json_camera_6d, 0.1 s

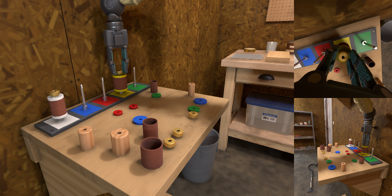R -113 -118 759, 4 93 38, 92 -18 34, 35. Base. Camera 1165, -4 -93 -37
{"arm": {"position": [-0.113, -0.118, 0.759], "rotation": [-0.380, -0.335, 0.862, 0.924, -0.175, 0.339], "gripper": 0.035}, "base": [0.000, 0.000, 0.000]}

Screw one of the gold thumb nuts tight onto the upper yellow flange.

{"arm": {"position": [-0.114, -0.118, 0.760], "rotation": [-0.769, -0.212, 0.603, 0.638, -0.308, 0.706], "gripper": 0.035}, "base": [0.000, 0.000, 0.000]}
